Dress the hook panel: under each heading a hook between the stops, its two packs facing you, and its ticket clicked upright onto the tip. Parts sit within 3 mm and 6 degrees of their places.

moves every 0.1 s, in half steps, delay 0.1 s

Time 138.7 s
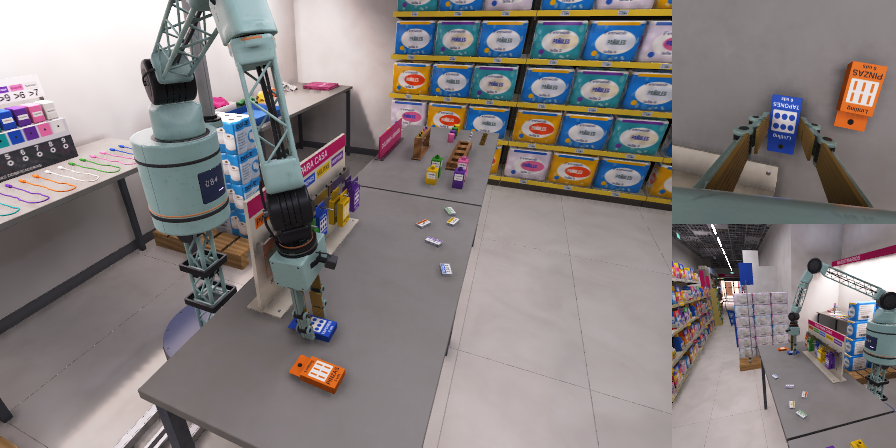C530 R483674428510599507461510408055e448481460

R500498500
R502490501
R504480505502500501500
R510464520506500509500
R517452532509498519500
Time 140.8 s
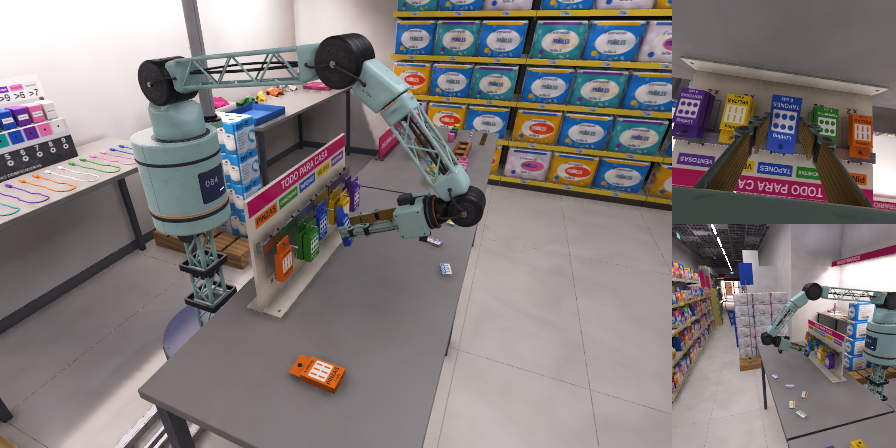C530 R509643495415536537460500408055e505531504

hold
hold
hold
R497500500502506501500
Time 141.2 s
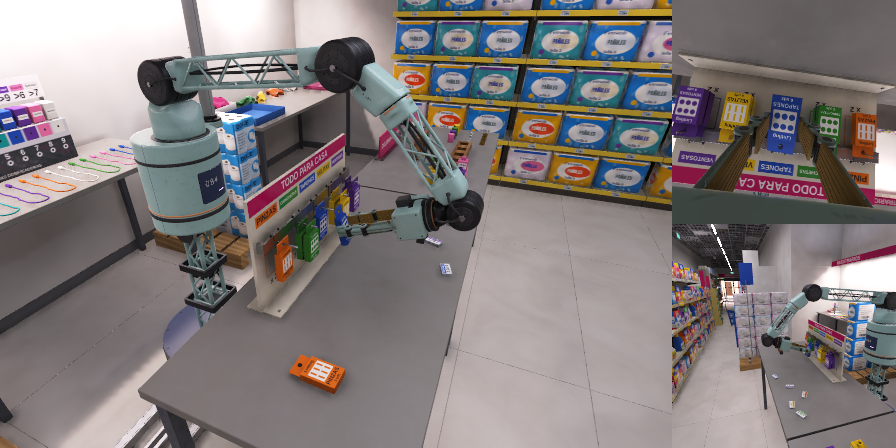C530 R508643496414534538459500409055e505533503

R493500503504510501500
R486500505507512500500
R481500509506512502500
R477500511505508504500
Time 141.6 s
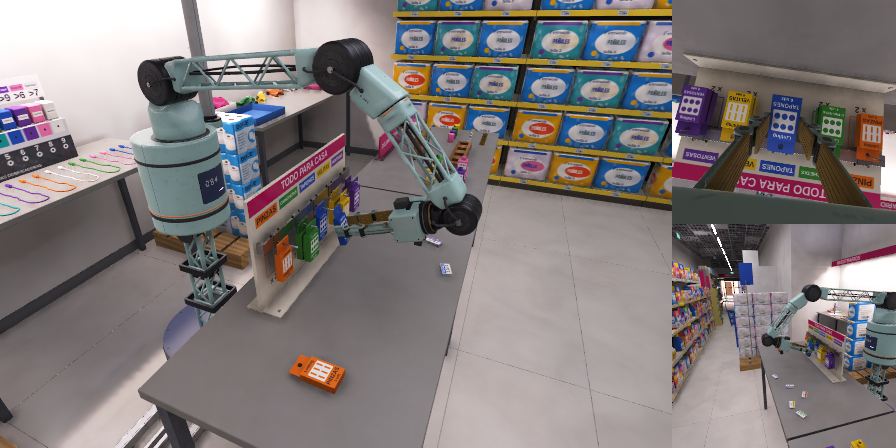C530 R506644497417532545453503412055e503533499

R475502511503504507500
R475504511505502511500
R477504511506500512500
R483506507505500511500
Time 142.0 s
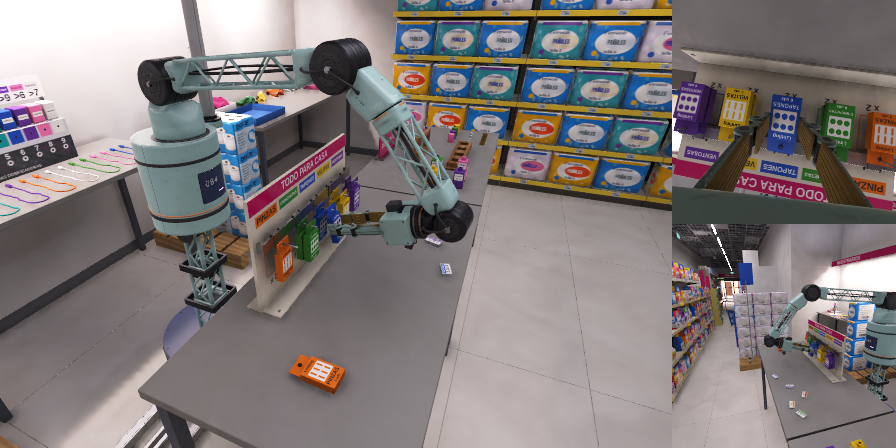C530 R501644499417528548451503413055e502534498

R488504506503500507500
hold
hold
hold
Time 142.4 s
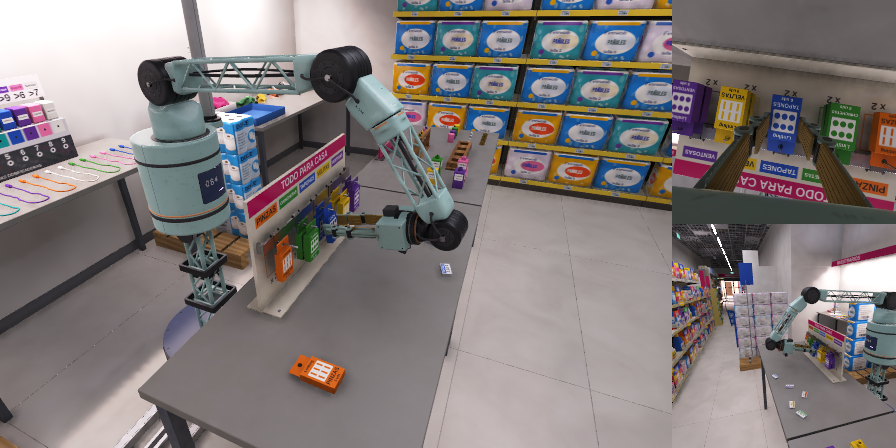C530 R498645500415522549451502413055e503537498

R500500500500500500519
hold
hold
hold
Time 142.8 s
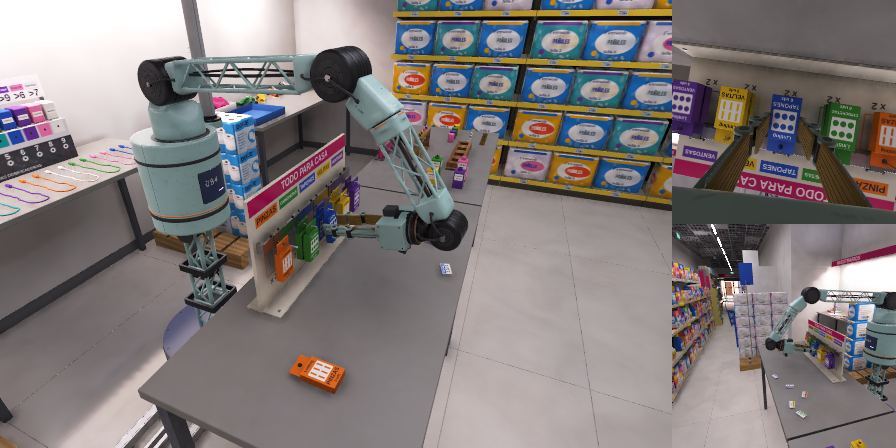C530 R498645500415522549451502413059e503537498

hold
hold
hold
hold
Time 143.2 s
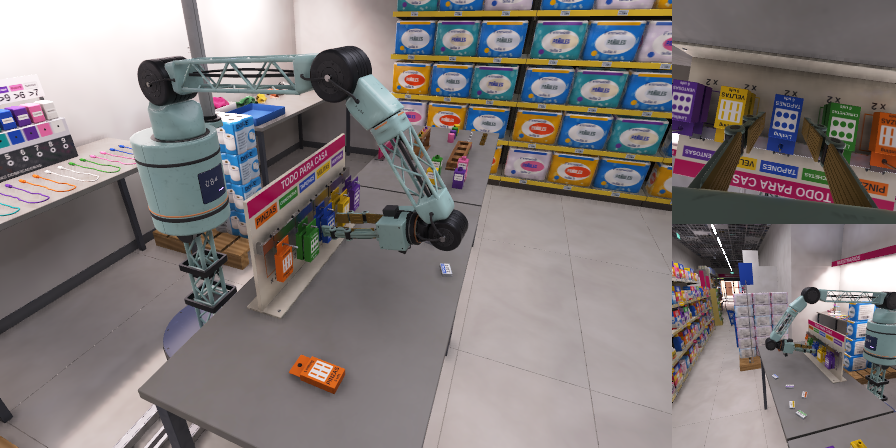C530 R499645500415522549451502413074e503537498

hold
hold
hold
hold
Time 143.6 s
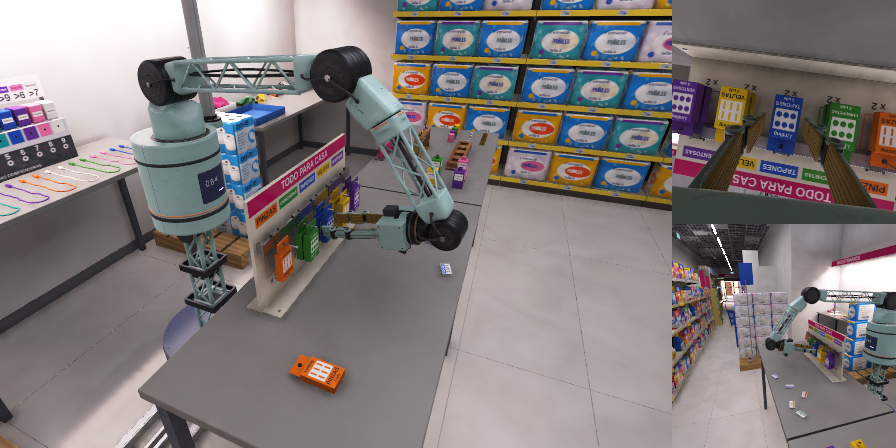C530 R498645500415522549451502413074e503537498

R501500498
R506498495500500497500
R512498487500502493500
R520496470509514474500
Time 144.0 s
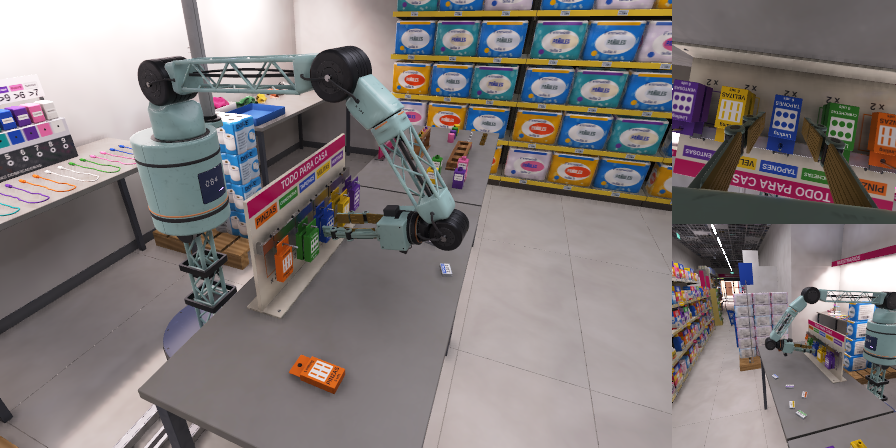C530 R499645499416523549451503413074e503537497

R523498455519526457500
R519496440524534443500
R519500437525536439500
R515500432521538436500
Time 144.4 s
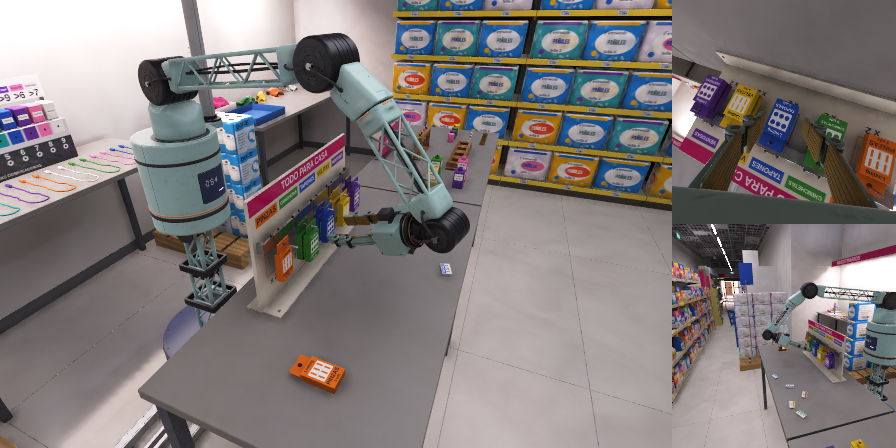C530 R504644488439540569441536427074e490526481

R510500428517540436500
R508500424513542435500
R505500422508542434500
R501502420501542437500
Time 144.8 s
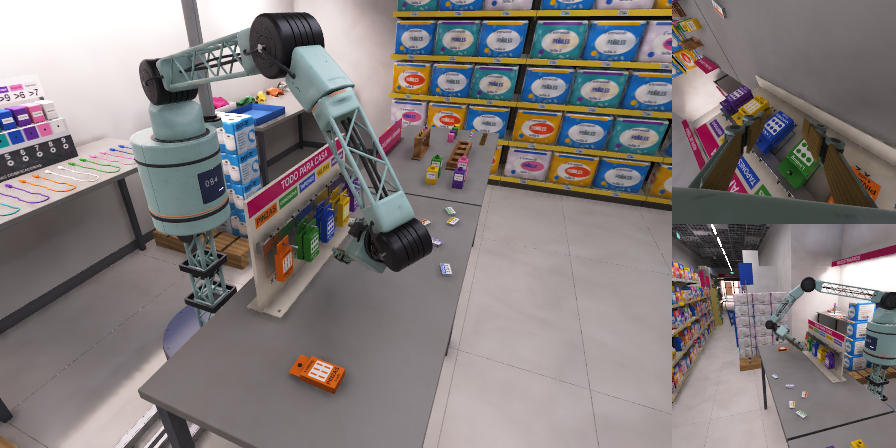C530 R506644475475549584447565446074e474518465

R499502416496544438500
R497502412489546440500
R494504406482546443500
R488504405473546448500
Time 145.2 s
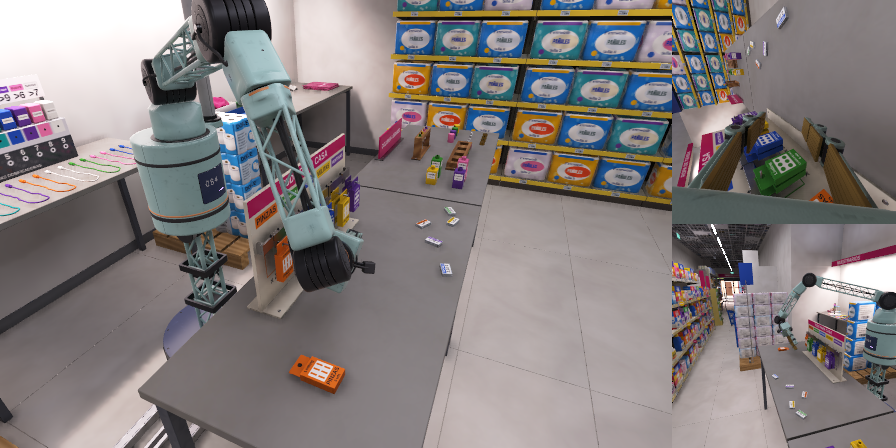C530 R506645457523551583465584458074e451509449

R486504401465546453500
R481504397458544462500
R476506394451542472500
R470508394443538483500
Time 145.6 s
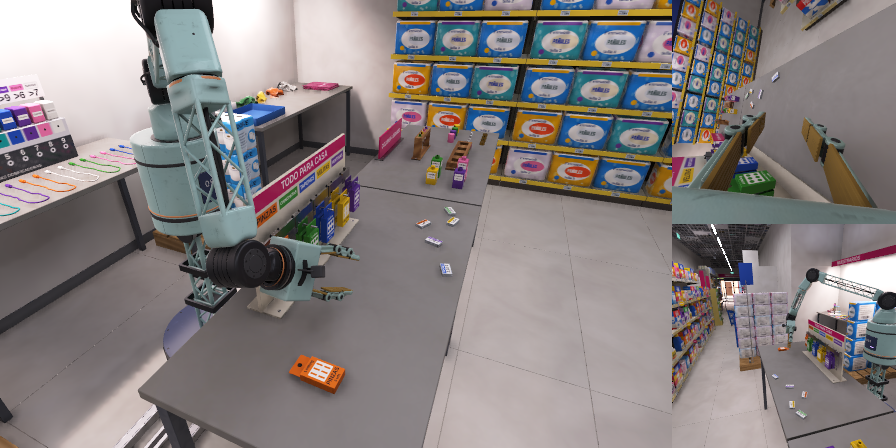C530 R503646437562554557478581446074e429498441

R466508397439534493500
R464510400438526504500
R462512403438520514500
R461514410442514522500
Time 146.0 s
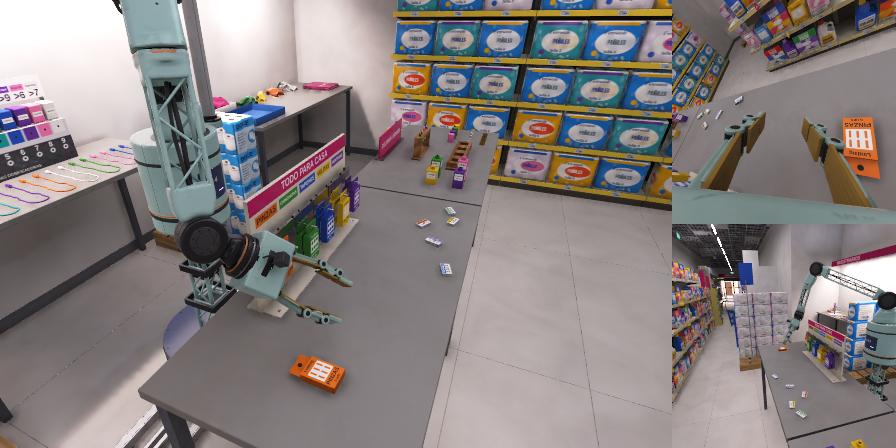C530 R496648413573568513467551420074e418481443

R459514416446510530500
R461516425451506534500
R464518437456504537500
R470520456467502535500
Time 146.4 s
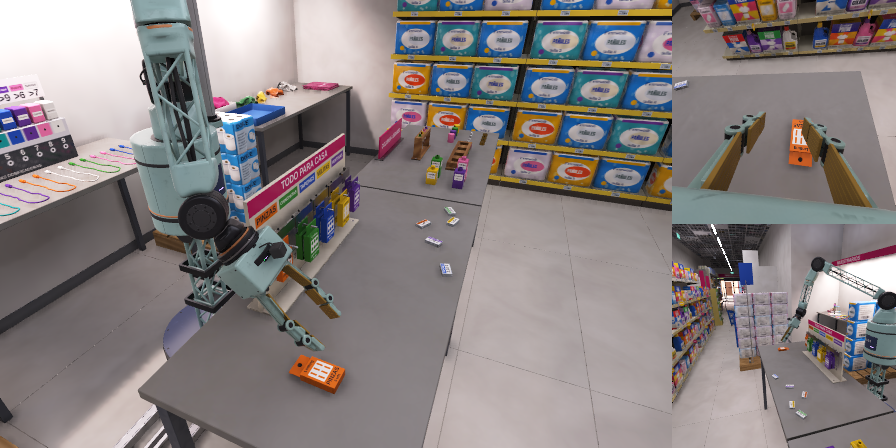C530 R489651398561579488459518411074e420475447

R484516478481502526500
R493510490489502515500
hold
hold
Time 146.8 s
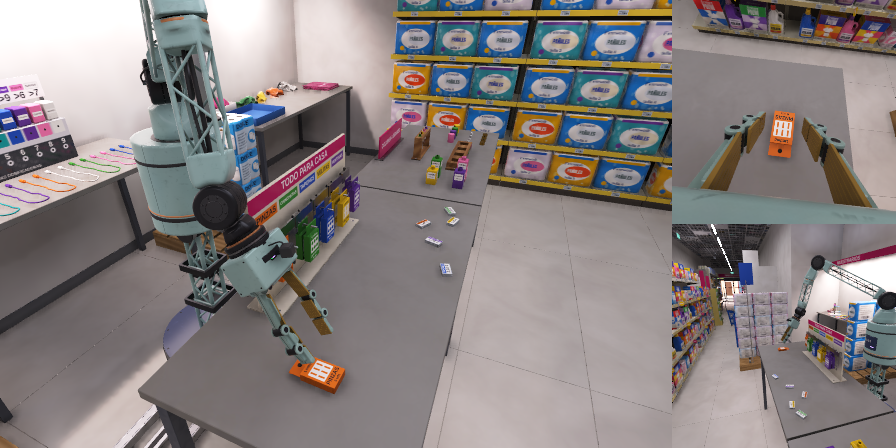C530 R485654394549584478457501410074e425473451

hold
R500504500
R497520500499500502500
R497540500
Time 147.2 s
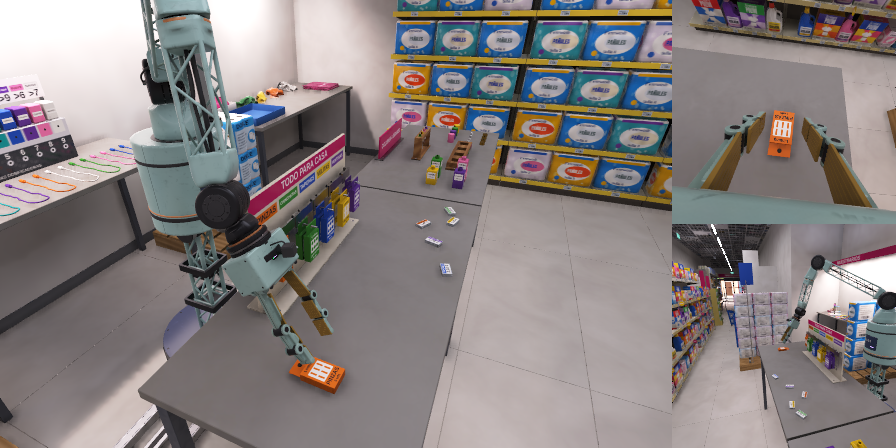C530 R485654394548585477457500410074e426472452

R497564500499502502500
R497574500
R497568500
R498552499
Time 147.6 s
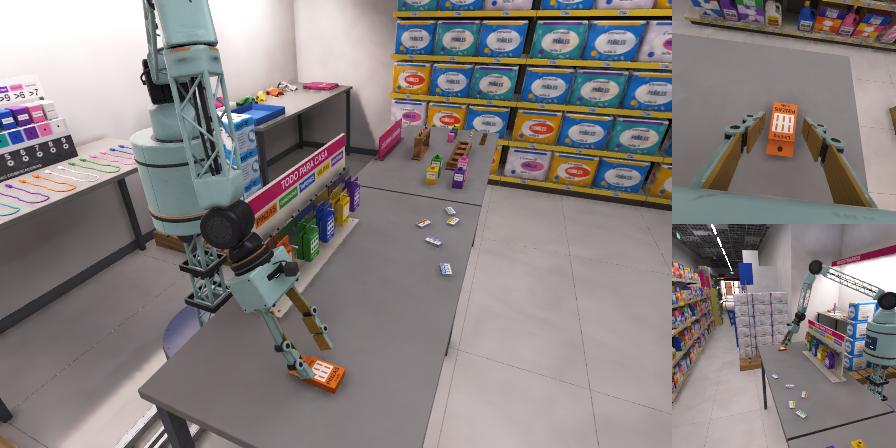C530 R485669394547585477456500410074e429485446

R500530500500500500500
R500518500
hold
hold
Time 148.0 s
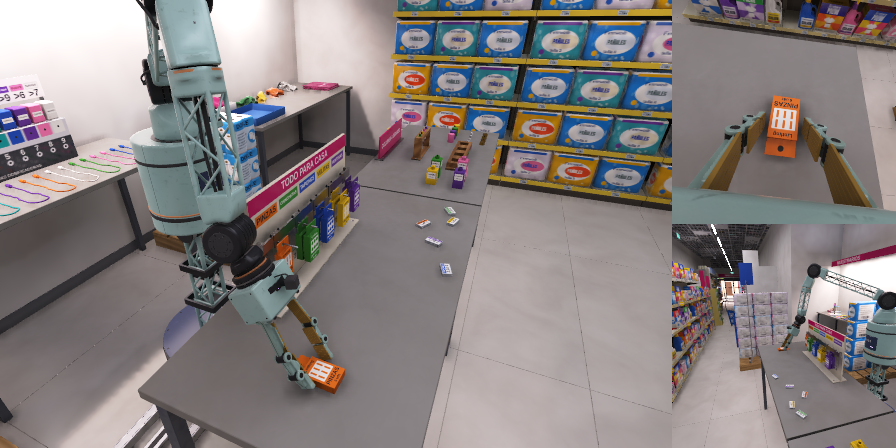C530 R485674394547585477457500410074e429489444

R500500500
hold
R500500500500500500479
hold
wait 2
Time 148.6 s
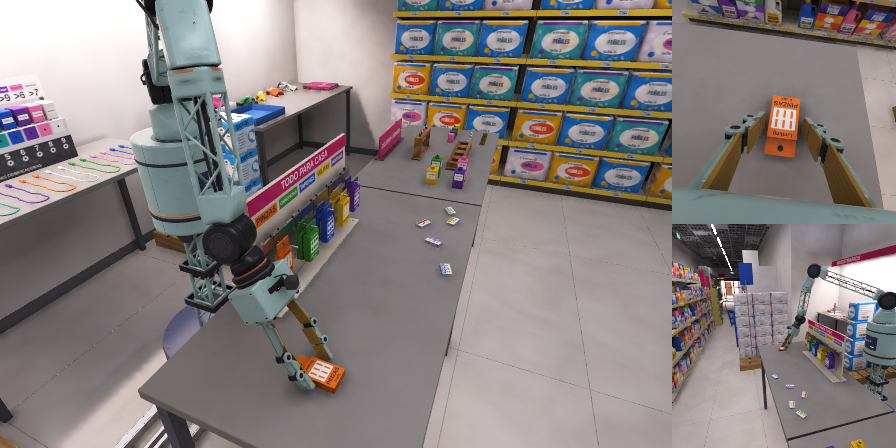C530 R485674394547585477457500410069e429489444

hold
hold
hold
R500492503
R502480504501500498500
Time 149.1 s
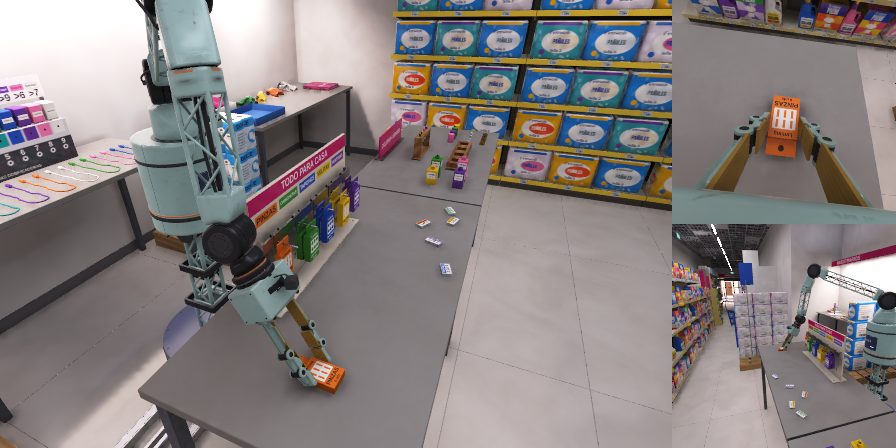C530 R485674394547585477457500410054e429489444

R504458515509500487500
R506444526519500474500
R506448536528498468500
R508458543534496470500
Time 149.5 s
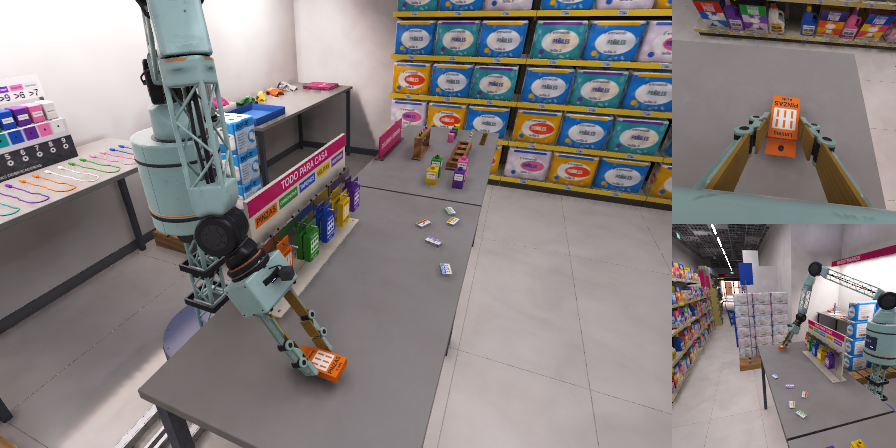C530 R486666397554582481456508411054e425484445

R510466544539492474500
R509468546541488478500
R506472546543484482500
R506476549544478487500
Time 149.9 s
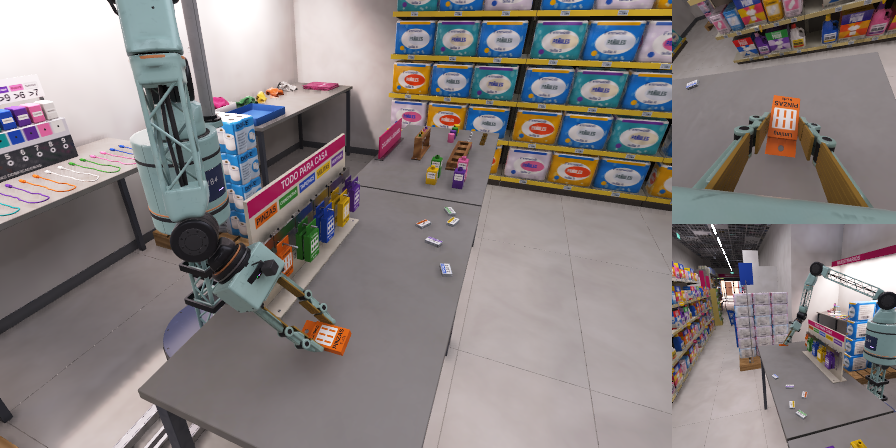C530 R488658406568573502463537415054e416485441

R505478551545474496500
R507480552544472504500
R506480554540468517500
R504480555537462527500
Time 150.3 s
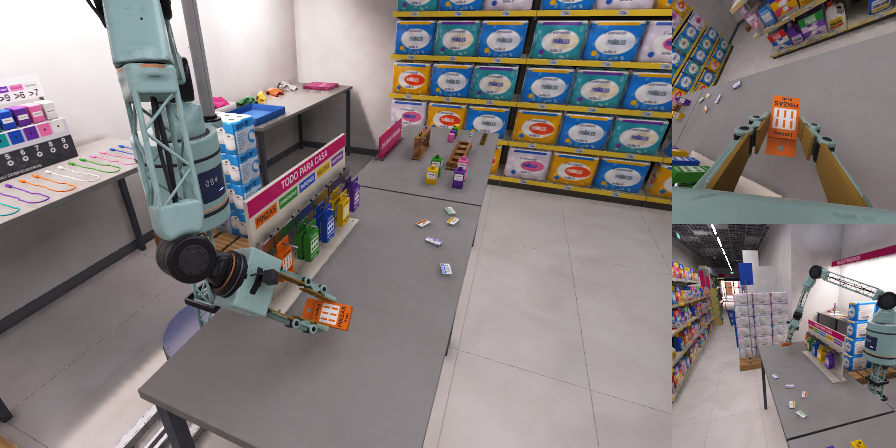C530 R489652417565566538477564427054e416493437

R503482554531460540500
R501486553525460550500
R500486552515462558500
R500488547509464563500
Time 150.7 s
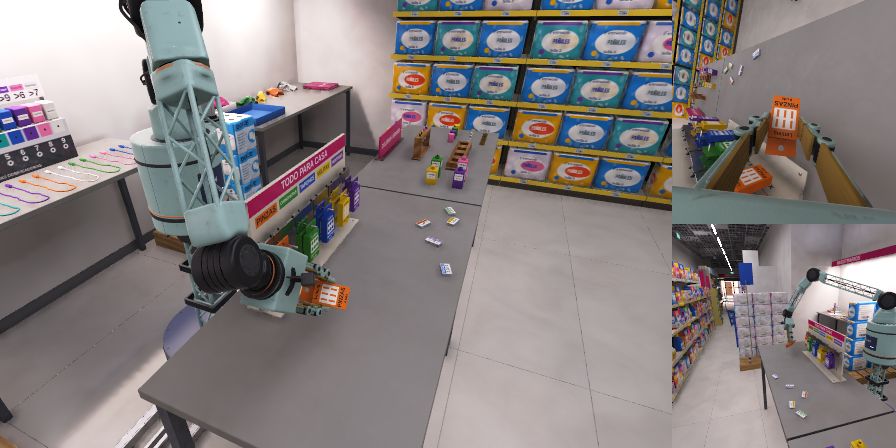C530 R489648427536569563477572434054e428498440

R498486543501466567500
R495490541492470569500
R493492540487472569500
R491490536482474569500
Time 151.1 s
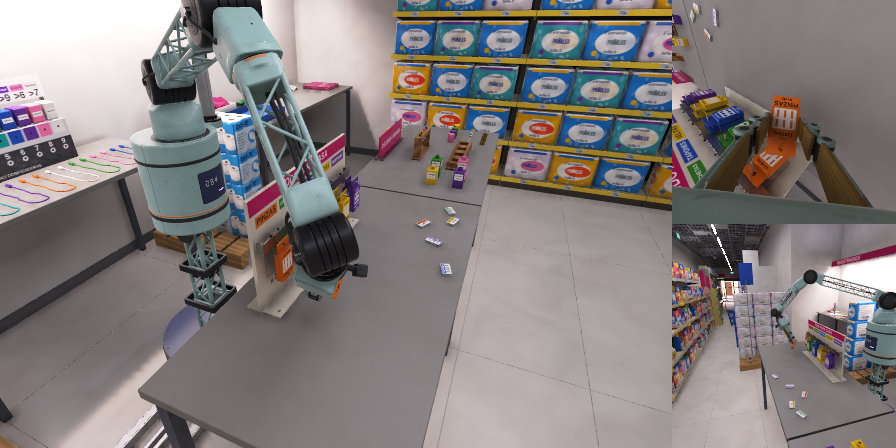C530 R489646437482574565459555427054e456504454

R491492533478474568500
R487492532473476567500
R483494530471478563500
R481496523475480556500
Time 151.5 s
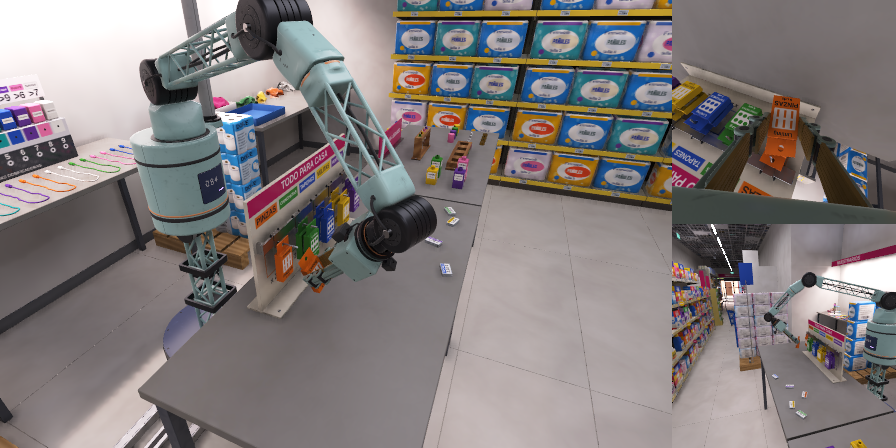C530 R487644443445567550454525415054e471510465

R481498516483484540500
R486498509491490523500
R491498506497496510500
hold
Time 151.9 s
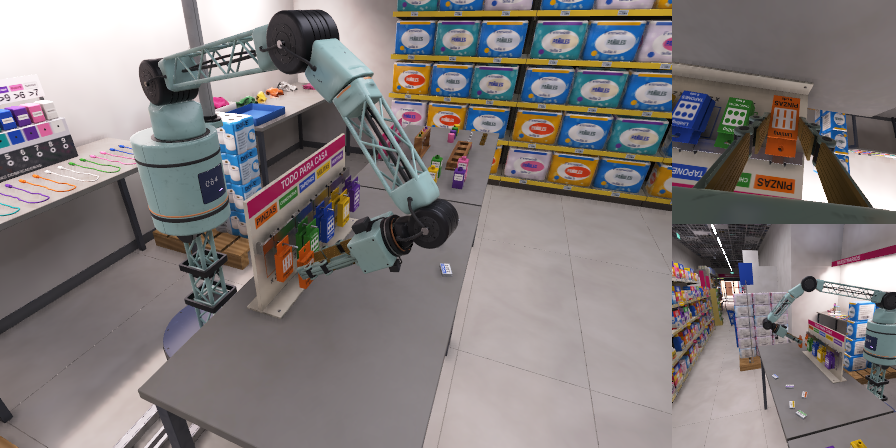C530 R483643447423554535459500409054e482517474

hold
R494500505502500501500
R487498508
R479498509
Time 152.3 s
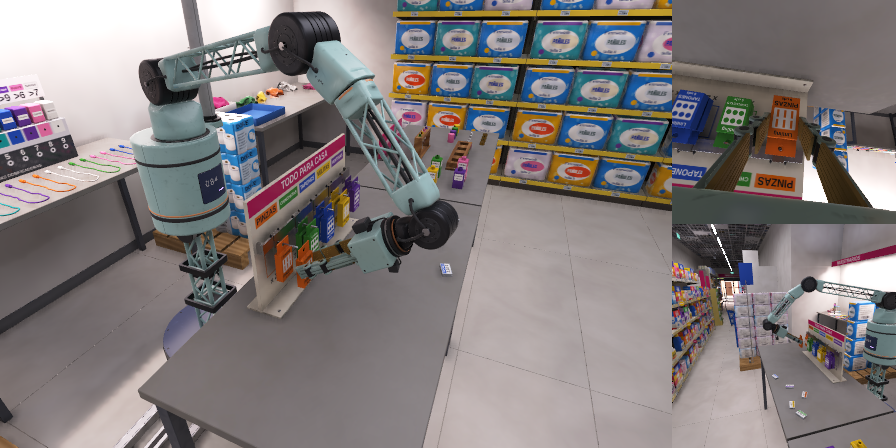C530 R482643447422552535459500409054e483518475

R476498510
R473500513
R473500513
R479502509
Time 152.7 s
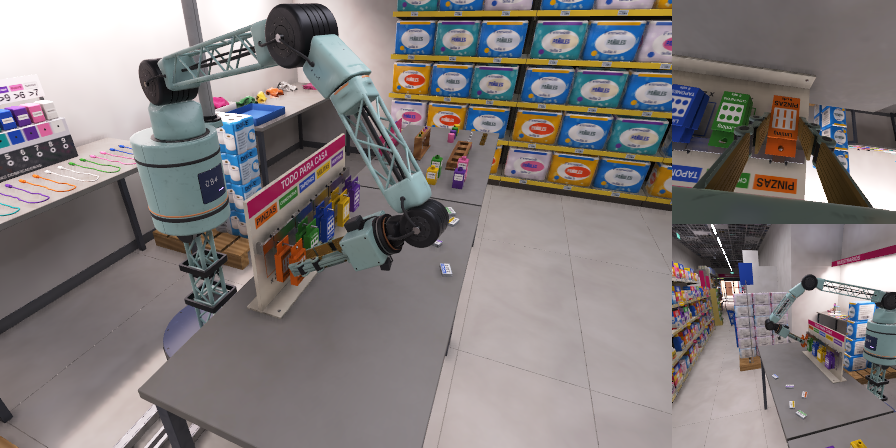C530 R477643449422552535459500409054e481514474

R489502505
hold
hold
hold
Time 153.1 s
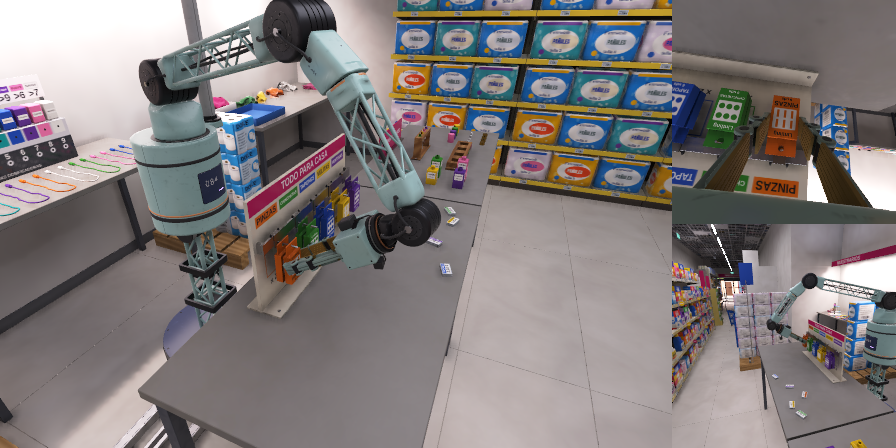C530 R474643451422552535459500409054e481512474

R500500500500500500519
hold
hold
hold
hold
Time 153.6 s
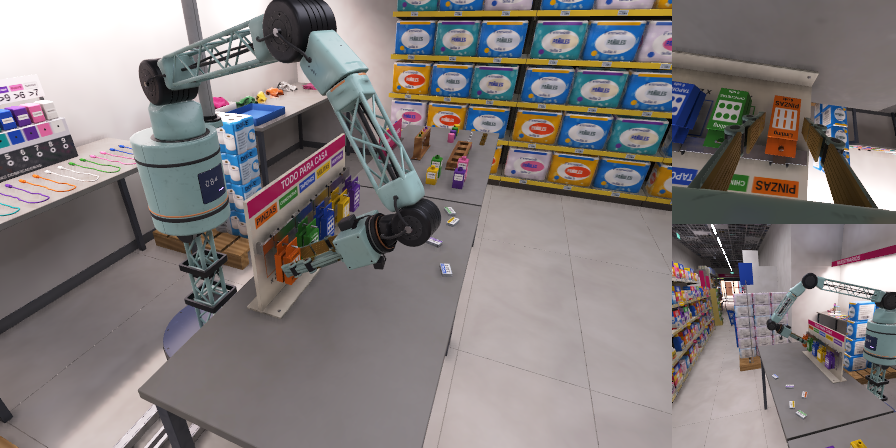C530 R474643451422552535459500409074e481512474

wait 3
R508496496500500497500
R522490494495500496500
R552478496482500497500
R584470504469502495500
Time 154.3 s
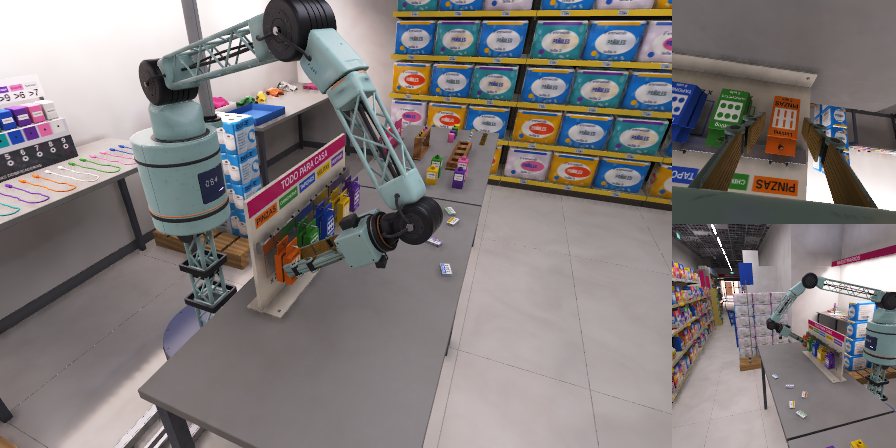C530 R476642450423554534459499409074e481511475

R607468513457506494500
R615470522450510494500
R618476531449512492500
R618480538448514490500
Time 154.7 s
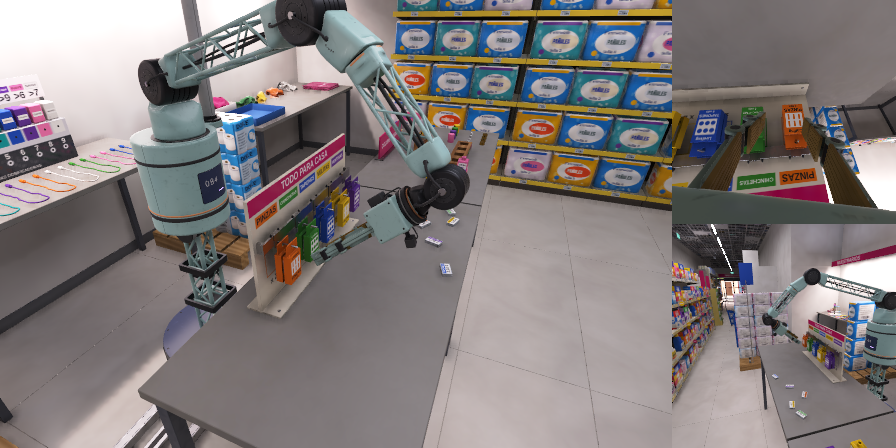C530 R497636452426564521455476414074e488504487

R616482545449518488500
R613488552451520486500
R612494557452522485500
R609494561453522483500
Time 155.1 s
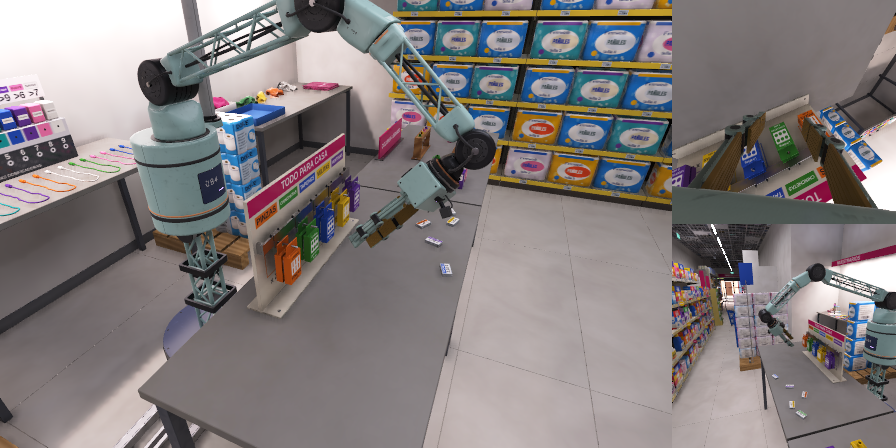C530 R521632461432573504443451435074e496499503

R603498565455524480500
R602502571456526478500
R598504573458528477500
R595510576459530475500
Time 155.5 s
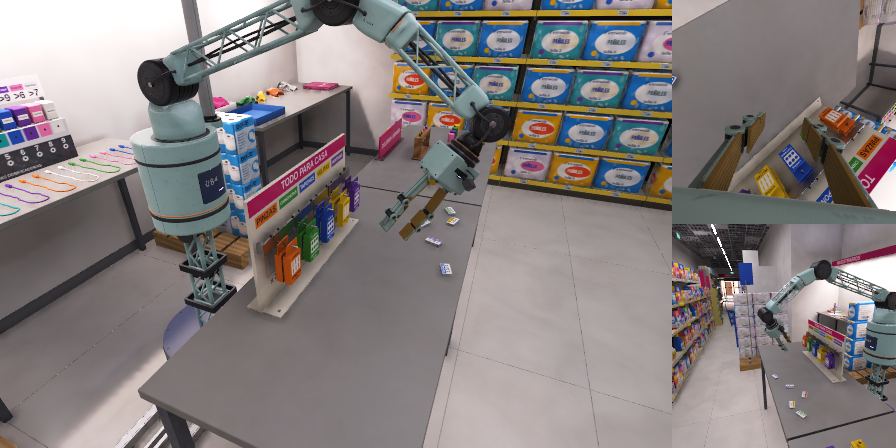C530 R543631475441580490427441465074e504497520

R589514582462532475500
R583518587463534473500
R576524590466534473500
R570526590467536471500
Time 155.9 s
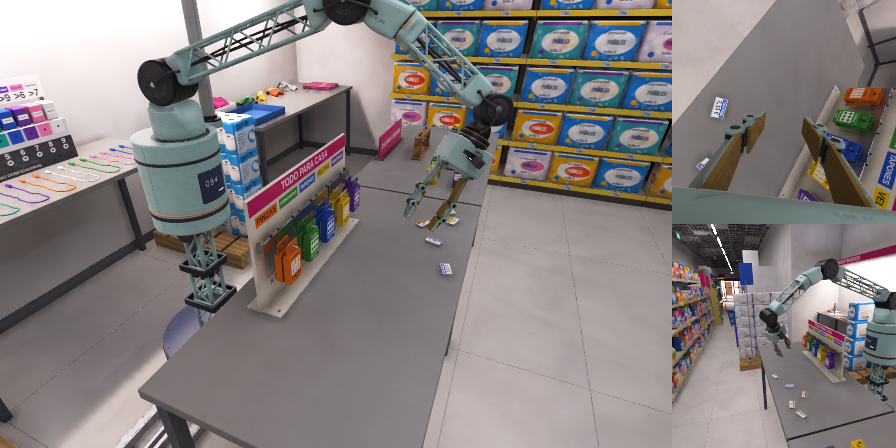C530 R564634494452585477413451505074e511497541

R564532593468538469500
R558538597471538469500
R548544597473540468500
R542550592475540470500
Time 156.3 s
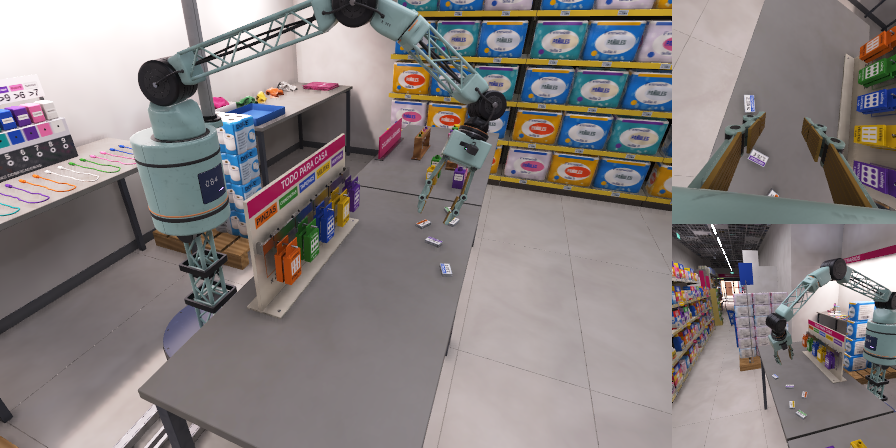C530 R576640511460587470411471535074e514499553

R528552577478538472500
R515550561483534475500
R507536535490522483500
R502522514497512490500
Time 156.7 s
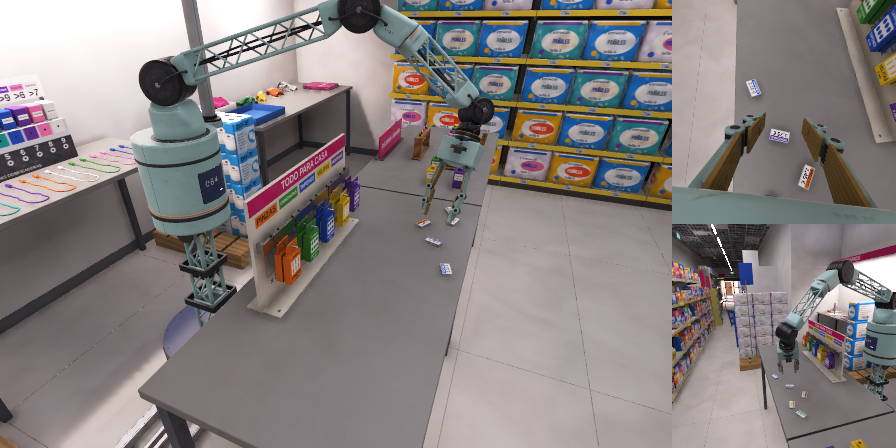C530 R583652529468588464423498563074e517504567

R499512504
hold
hold
hold
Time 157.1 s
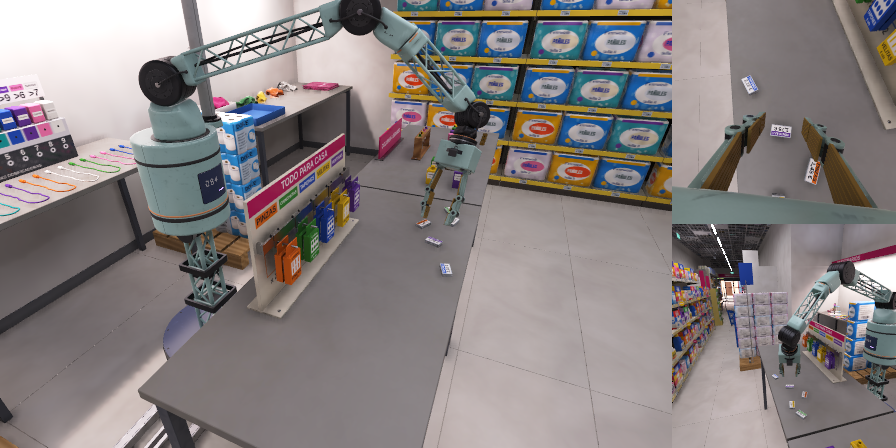C530 R583654530469588464425500566074e517505567

R501518498500500500497
R502540497
R502568497502500501500
R501578498
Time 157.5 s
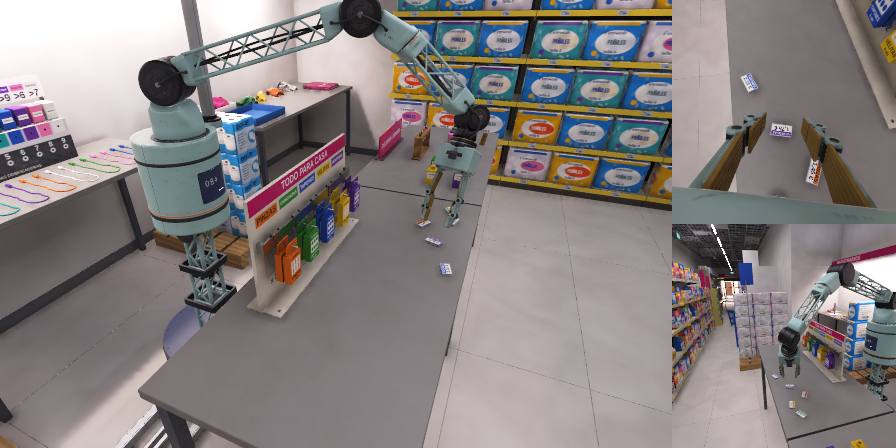C530 R583658529469588465425500566071e518508566

R500570500
R502552501
R502530501
R500518500
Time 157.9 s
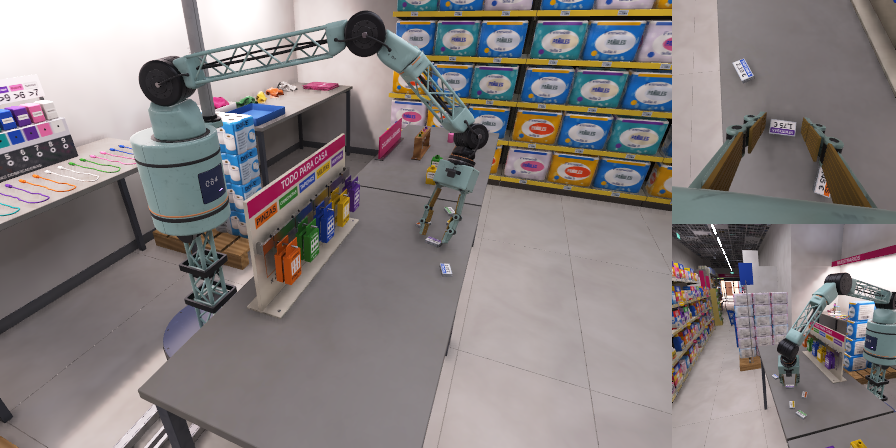C530 R583672529468588465425499566071e521521566

hold
R500502500
hold
hold
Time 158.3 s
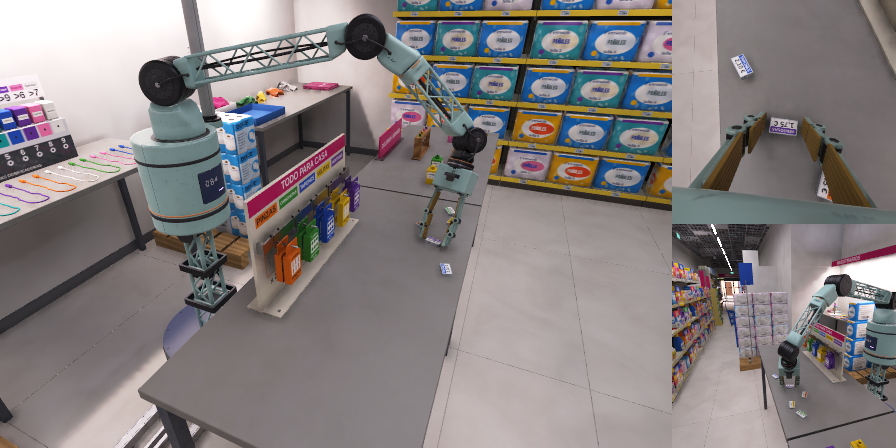C530 R583674529469588465425499566071e521521566

R500500500500500500460
R500500500500500500460
R500500500500500500460
R500500500500500500460
R500500500500500500490
